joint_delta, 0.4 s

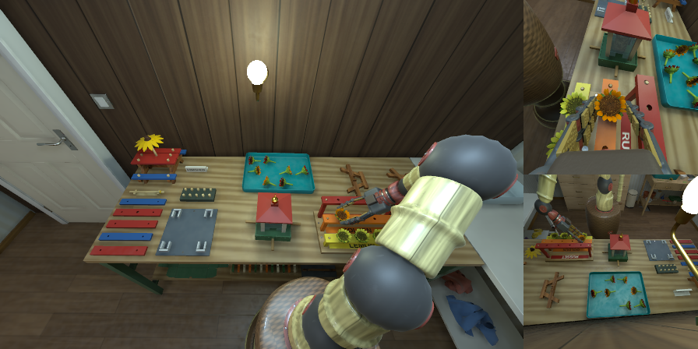R joints 64 12 38 92 32 64 -164, 339 -339 166, 28 52 -81, 95 -25 17, 56. Torso joints 236. Base. Camera 48 158 927, 63 -24 -74, -35 -94 0

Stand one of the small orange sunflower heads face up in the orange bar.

R500505504498502494495497 B500500500
